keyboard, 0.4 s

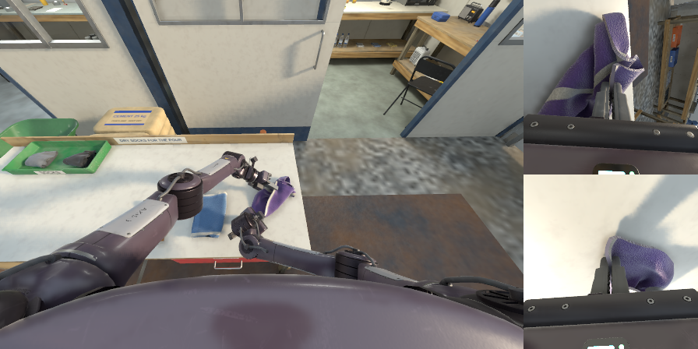R -6 757 291, 27 87 42, -62 -18 76, 3. L 63 720 434, 76 65 -5, 62 -75 -22, 4. Base. Head 0 54. Camera 1595, 0 81 58, 100 0 0

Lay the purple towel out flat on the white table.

R> d5 r9 s1 k4 q6 l1 x3 L> a4 r9 w1 k1 q1 j2 z2
